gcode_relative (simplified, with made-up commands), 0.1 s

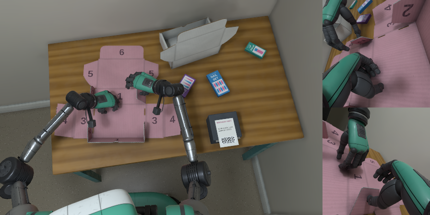R 623 -60 868, 16 34 -92, 43 82 38, 46, tips 15 15 125, 21 77 125, 4 77 126, -12 77 122, -28 79 109. L 553 58 818, -2 5 -100, -39 92 6, 23, tips 15 -28 124, 21 -65 125, 4 -66 125, -12 -66 122, -28 -69 109. Base. Camera 127 -153 2111, 31 -1 -95, -5 -100 0

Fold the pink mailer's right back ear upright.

T1 G91 G1 X0.1 Y11.8 Z-12.0 A-0.5 B0.4 C0.0 S43.7
T1 M100 (thumb) 0.0 1.0 -1.0
T2 G91 G1 X0.0 Y0.0 Z0.0 A0.0 B0.0 C0.0 S34.1
T2 M100 (middle) 0.2 1.3 0.3
